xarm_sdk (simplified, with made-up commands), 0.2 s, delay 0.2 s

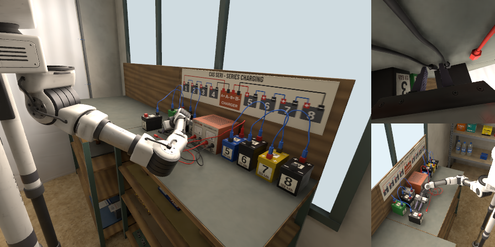R 753 195 16, 6 78 -63, -100 8 0, 29. Base. Camera 236 -636 410, 59 74 -33, 79 -61 4
arm.set_servo_cartesian([752.9, 194.9, 15.7, 179.6, 51.1, -95.1])
arm.set_gripper_position(228)
base.move(0.0, 0.0, 0.0)

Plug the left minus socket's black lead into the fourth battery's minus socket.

arm.set_servo_cartesian([752.8, 194.7, 15.9, 179.6, 51.2, -95.3])
arm.set_gripper_position(0)
base.move(0.2, 0.0, 0.0)
